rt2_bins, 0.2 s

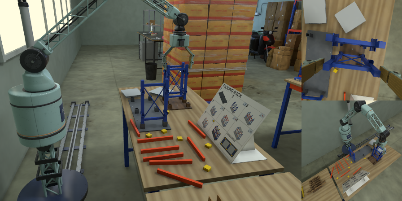R 953 -6 278, 0 0 -100, 100 -9 0, 176. Base. Camera 294 -1469 658, 28 89 -37, 96 -29 1

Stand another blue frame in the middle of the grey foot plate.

0 128 128 128 130 128 130 43 128 128 128
